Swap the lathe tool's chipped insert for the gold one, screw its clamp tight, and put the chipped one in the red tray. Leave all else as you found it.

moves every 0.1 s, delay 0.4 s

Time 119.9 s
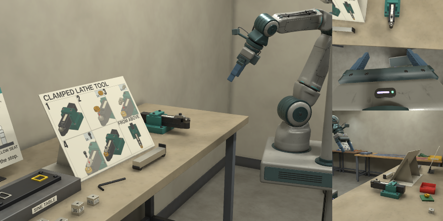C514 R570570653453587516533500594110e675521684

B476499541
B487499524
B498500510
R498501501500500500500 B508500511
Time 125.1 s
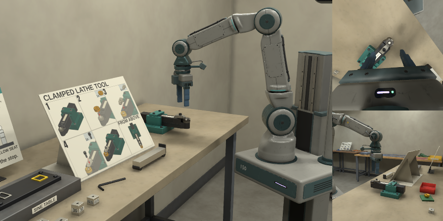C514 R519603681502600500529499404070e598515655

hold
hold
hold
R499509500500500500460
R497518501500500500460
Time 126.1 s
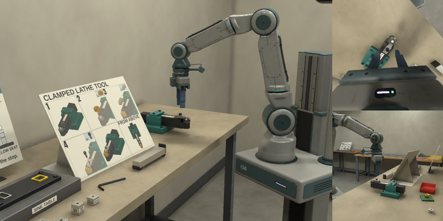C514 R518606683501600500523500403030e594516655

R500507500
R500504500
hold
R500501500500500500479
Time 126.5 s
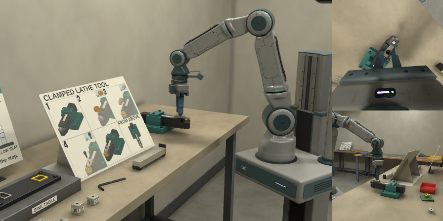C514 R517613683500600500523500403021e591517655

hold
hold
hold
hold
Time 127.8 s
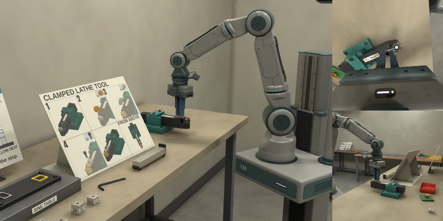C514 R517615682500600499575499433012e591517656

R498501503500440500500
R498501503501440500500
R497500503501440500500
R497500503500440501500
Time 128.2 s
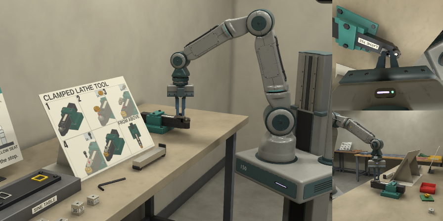C514 R517615682500600499599500511012e591517656

R497500503500440501500
R497500502500440501500
R497500502501440501500
R496500502500440501500
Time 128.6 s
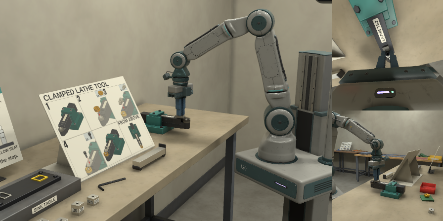C514 R518615682501600500559500581012e591517657

R496500501500440501500
R496500501500440501500
R497500500500440501500
R497500500500440501500
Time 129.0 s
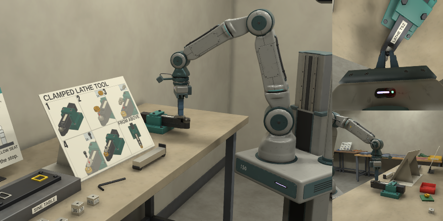C514 R518615683501600500480501598012e592517658

R497500500500440501500
R497500500500440500500
R498500500499439500500
R498500499499441500500
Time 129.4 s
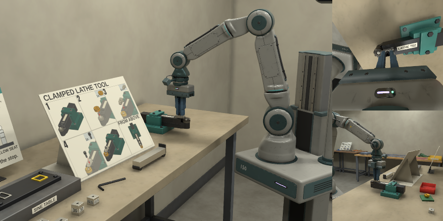C514 R517615683501600500414501551012e592517658

R498500499500453500500
R498500500500467501500
R499500500500482501500
R499500500500492500510
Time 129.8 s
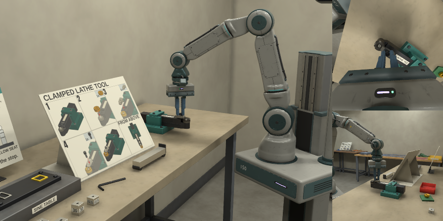C514 R517615683501600500405501470012e592517659

R499500500500498500500
hold
hold
R500499500
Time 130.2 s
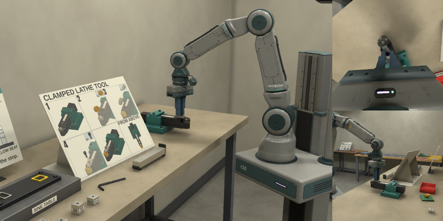C514 R517615683500600500424500435012e592517659

R500498500
R500497500500504500500
R500498500500522500500
R499499500500543500500
R500499500500554500500
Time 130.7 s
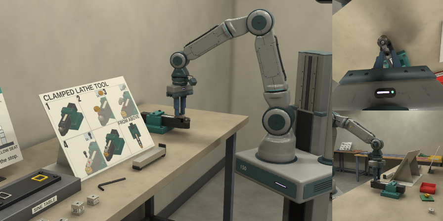C514 R517614683500600500425500434022e592517659

R500499500500557500500
R500499500500557501500
R500499500501557500500
R500499500501557500500
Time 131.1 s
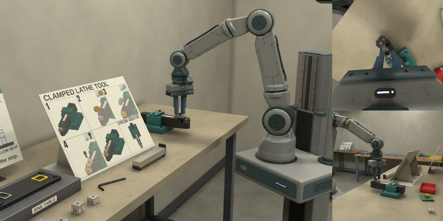C514 R517614683500600500409500459022e592517659

R500499500500557500500
R500500500500557501500
R500500500500557500500
R500500499500556500500
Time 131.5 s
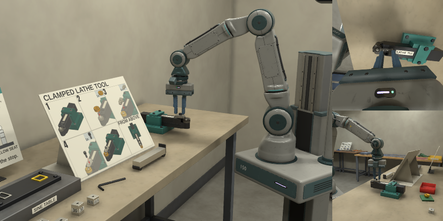C514 R517613683500600500407500537022e592517658

R500500500500556500500
R501500500500557500500
R500500500500557500500
R500500500501557500500
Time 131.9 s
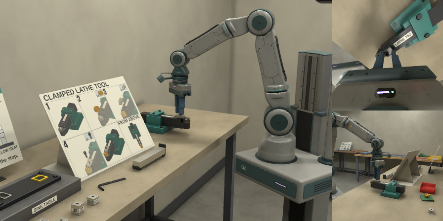C514 R517613683500600500462500592022e592517657

R500500500501557500500
R500500500500557501500
R500500500500557501500
R500500500500557500500
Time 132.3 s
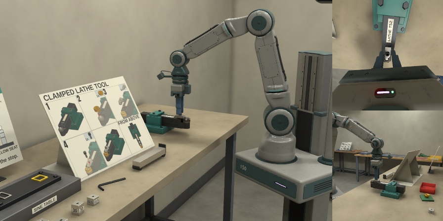C514 R517613683500600500539500592022e591517657

R500501500500557500500
R500501500500557500500
R500501500501557501500e501500502
R500500500501556501500
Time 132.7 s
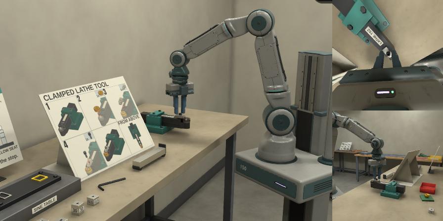C514 R517613683500600500593500536022e591517656

R500500501500556501500
R500501500500557500500
R500501499500554500500
R500501500500535500500
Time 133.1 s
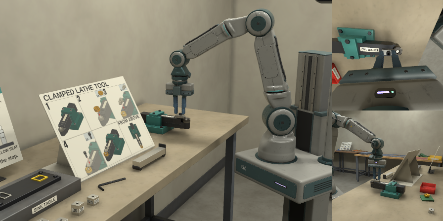C514 R517613683500600500591500458022e591517655

hold
R500500500500502500500
R500500500500500500478
hold
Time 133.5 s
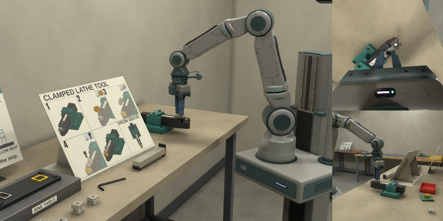C514 R517614683501600500535500406022e591517655

hold
hold
hold
hold
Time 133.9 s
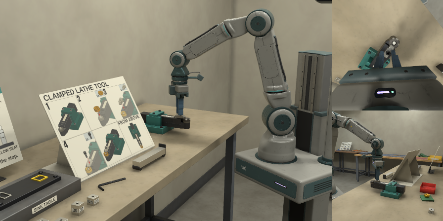C514 R517614682500600500523500403012e591517655

R500500502500477500500
R500500502500454500500
R500500502500441500500
R499500502500440500500
R499500503500440500500
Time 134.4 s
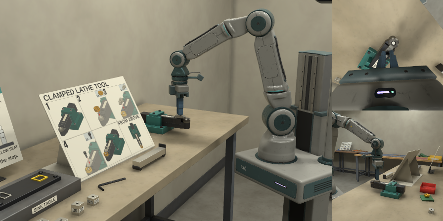C514 R517614682500600500525500403011e591517655

R499500503500440500500
R498500503501439500500
R498500503501439501500
R498500503500440501500
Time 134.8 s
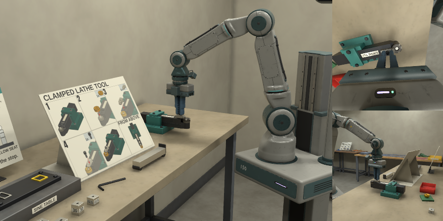C514 R517614682501600499587499450011e591517655

R497500503500440500500
R497500503500440500500
R496500503500440501500
R496500503500440501500
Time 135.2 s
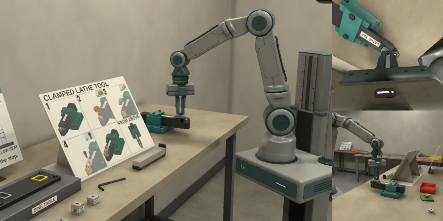C514 R517614682501600500595499531011e591517656

R496500502500439501500
R496500502500439501500
R496500502500440502500
R496500501500440502500
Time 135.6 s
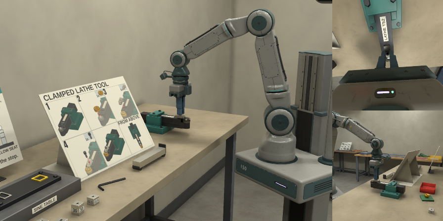C514 R518614682502600499542500591011e591517657

R496500500500439501500
R496500500500439501500
R496500500500440501500
R496500499499440501500
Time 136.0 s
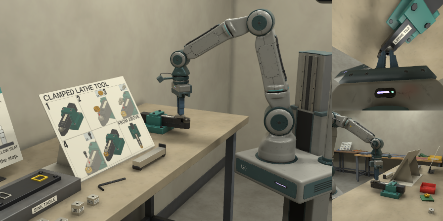C514 R518614683501600500461501592011e592517658

R497500499499440500500
R497500499499439500500
R497500499500441501500
R498500499500452501500
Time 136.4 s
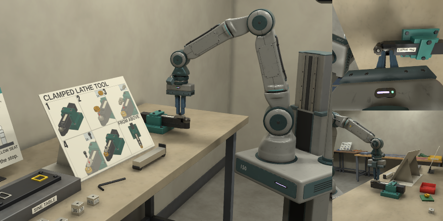C514 R517613683501600500405501533011e592517658

R498500499499466500500
R498500499499481500500
R499500499500492500510
R499500499500498501500
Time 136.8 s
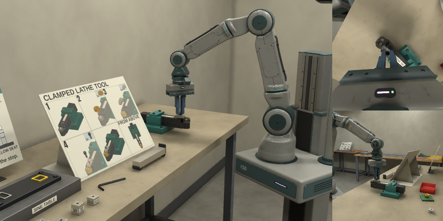C514 R517613683501600500411501454011e592517659

hold
R500500501
R500500501500504500500
R500500501500522500500
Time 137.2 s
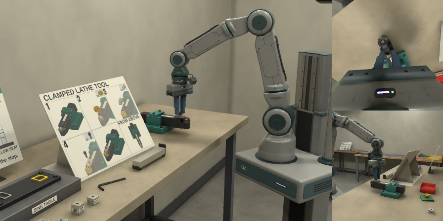C514 R517613683501600500424501434021e592517659

R500499500500543500500
R500499500500554500500
R500499499500557500500
R500499500500557500500
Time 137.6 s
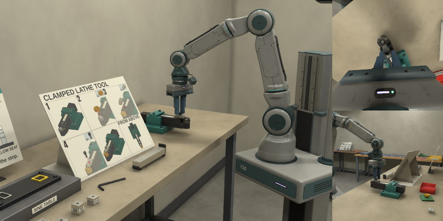C514 R517613683500600500422500438021e592517659

R500499500501557500500
R500499500501557500500
R500499499500557500500
R500499500500557501500
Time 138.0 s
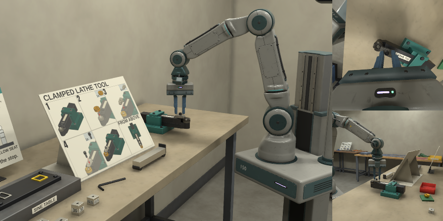C514 R517613683500600500400500508021e592517658

R500500501500557500500
R500500500500556500500
R500500500500556500500e500500502
R500500499501557500500
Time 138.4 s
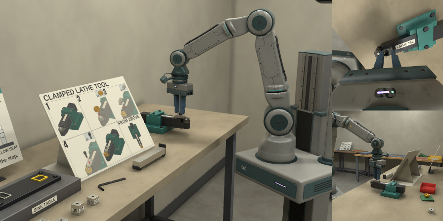C514 R517613683500600500436500577021e592517657

R500500500500557500500
R500500500500557501500
R500500500500557501500
R500500500500557500500
